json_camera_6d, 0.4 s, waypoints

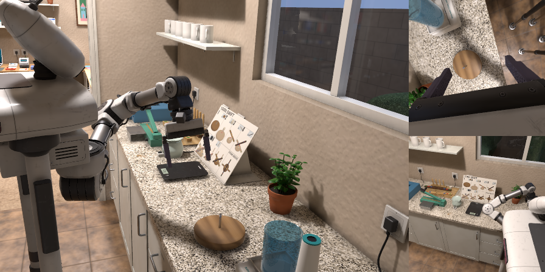R -47 73 1111, 15 99 7, -96 16 -22, 110. Base. Camera 1626, 4 -94 -33
{"arm": {"position": [-0.047, 0.073, 1.111], "rotation": [0.227, 0.038, -0.973, -0.962, 0.163, -0.218], "gripper": 0.110}, "base": [0.000, 0.000, 0.000]}

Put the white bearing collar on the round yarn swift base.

{"arm": {"position": [-0.047, 0.073, 1.112], "rotation": [0.227, 0.038, -0.973, -0.962, 0.163, -0.218], "gripper": 0.110}, "base": [0.017, 0.052, 0.000]}
